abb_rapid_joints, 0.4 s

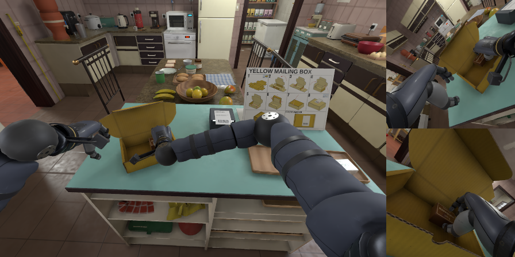R joints 80 23 -105 95 6 -71 98, 660 -48 43, 52 -6 -85, 86 4 51, 23, tips 15 20 125, 15 73 125, 6 43 73, -10 41 65, -22 39 59. L joints 55 36 -42 122 37 -92 37, 548 134 173, 22 2 -97, -93 30 -21, 45, tips 15 -17 125, 23 -76 126, 6 -77 126, -10 -41 66, -21 -39 60. Torso joints 654. Base. Head -19 40. Camera 131 -27 536, 73 -25 -64, -32 -95 0
T_ROB_R: MoveAbsJ [79.9,22.8,-105.0,95.0,6.4,-71.5,97.6], vmax, fine, tool0;
T_ROB_R: g_MoveTo 23.0;
T_ROB_R: Set_thumb [14.9,20.3,124.8];
T_ROB_R: Set_index [15.1,73.3,125.1];
T_ROB_R: Set_middle [6.2,43.4,73.1];
T_ROB_R: Set_ring [-9.8,40.5,65.2];
T_ROB_R: Set_little [-21.5,39.2,58.6];
T_ROB_L: MoveAbsJ [54.7,36.4,-41.6,121.9,37.2,-91.7,37.1], vmax, fine, tool0;
T_ROB_L: g_MoveTo 44.7;
T_ROB_L: Set_thumb [14.9,-17.0,124.5];
T_ROB_L: Set_index [23.5,-76.4,125.6];
T_ROB_L: Set_middle [6.2,-77.0,125.6];
T_ROB_L: Set_ring [-9.7,-40.5,66.0];
T_ROB_L: Set_little [-21.2,-39.3,59.7];
Set_torso [654.4];
Set_base [0.0,0.0,0.0];
Set_head [-18.7,39.9];

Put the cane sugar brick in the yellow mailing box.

T_ROB_R: MoveAbsJ [79.9,22.9,-105.0,95.0,6.4,-71.3,97.5], vmax, fine, tool0;
T_ROB_R: g_MoveTo 23.4;
T_ROB_R: Set_thumb [14.7,20.7,124.0];
T_ROB_R: Set_index [15.0,73.7,125.1];
T_ROB_R: Set_middle [6.2,43.5,73.6];
T_ROB_R: Set_ring [-9.8,40.7,65.6];
T_ROB_R: Set_little [-21.5,39.3,59.7];
T_ROB_L: MoveAbsJ [54.4,36.6,-41.4,122.0,37.3,-91.0,36.7], vmax, fine, tool0;
T_ROB_L: g_MoveTo 45.2;
T_ROB_L: Set_thumb [14.8,-16.5,124.8];
T_ROB_L: Set_index [23.6,-76.6,125.6];
T_ROB_L: Set_middle [6.2,-77.2,125.6];
T_ROB_L: Set_ring [-9.9,-40.3,65.5];
T_ROB_L: Set_little [-21.3,-39.3,59.3];
Set_base [0.1,0.0,0.0];
